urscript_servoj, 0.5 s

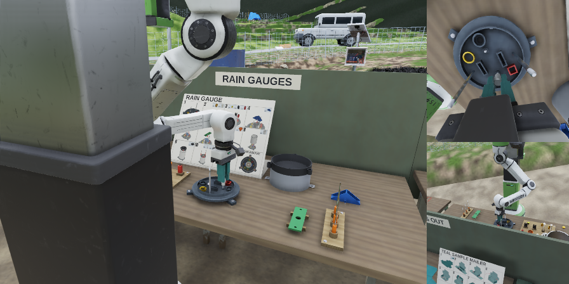R joints -95 49 117 118 -42 -90 -105, 593 53 61, 0 0 -100, 95 -32 0, 16. Torso joints 541. Base. Camera -340 -272 548, 88 35 -33, 36 -93 0
servoj([-1.6495, 0.8500, 2.0497, 2.0563, -0.7347, -1.5746, -1.8395])
rq_move(211)
set_torso([0.541])
set_base([0.000, 0.000, 0.0000])

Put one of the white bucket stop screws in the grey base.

servoj([-1.6526, 0.8434, 2.0650, 2.0363, -0.7225, -1.5544, -1.8330])
rq_move(223)
